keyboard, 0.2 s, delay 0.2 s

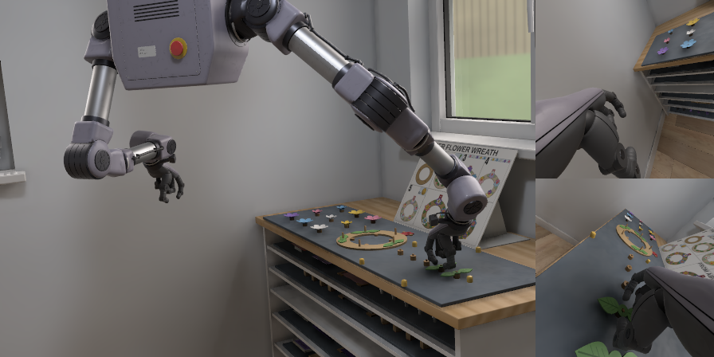R 399 499 1524, 0 100 0, -20 0 98, 15, tips 16 25 108, 23 68 109, 5 43 74, -11 40 66, -27 38 59. L -330 364 1962, 0 100 0, -30 0 -95, 33, tips 15 -14 111, 24 -79 112, 5 -44 74, -11 -40 66, -27 -38 59. Base. Camera 519, -1 16 99, 100 7 0

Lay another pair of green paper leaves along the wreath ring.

R> x5 thumb 0 5 0 index 0 -4 0
